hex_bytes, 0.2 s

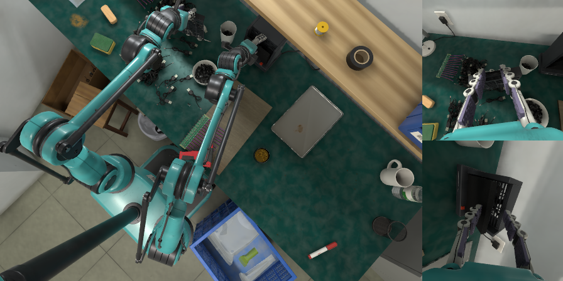R 194 928 489, 50 64 58, 42 -77 48, 52. L -87 848 581, 24 69 68, 94 0 -33, 34. Camera 1099, 0 99 11, 100 0 0

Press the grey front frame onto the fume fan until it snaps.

8068748678008008008DD800800800800800800FF8
